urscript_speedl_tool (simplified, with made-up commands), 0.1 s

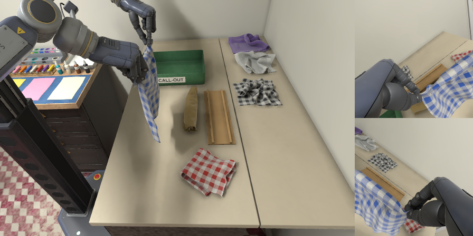R -132 316 488, 12 97 19, 98 -15 14, 0, tips 14 42 125, 24 50 126, 7 52 125, -11 43 55, -22 42 50. L -120 316 705, 11 97 -20, -96 16 23, 0, tips 15 -38 126, 17 -52 126, 7 -45 62, -10 -43 55, -22 -42 50. Base. Camera 641, -5 70 72, 100 7 0

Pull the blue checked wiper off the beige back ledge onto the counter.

right: speedl(in_tool([0.011, -0.078, -0.001, -0.01, -0.03, -0.12]), a=5)
right: rq_move(255)
right: set_thumb([0.000, 0.000, 0.000])
right: set_index([0.000, 0.000, 0.000])
right: set_middle([0.000, 0.000, 0.000])
right: set_ring([0.000, 0.000, 0.000])
right: set_little([0.000, 0.000, 0.000])
left: speedl(in_tool([0.012, 0.084, -0.009, -0.02, -0.01, 0.03]), a=5)
left: rq_move(255)
left: set_thumb([0.000, 0.000, 0.000])
left: set_index([0.000, 0.000, 0.000])
left: set_middle([0.000, 0.000, 0.000])
left: set_ring([0.000, 0.000, 0.000])
left: set_little([0.000, 0.000, 0.000])
set_base([0.000, 0.000, 0.00])
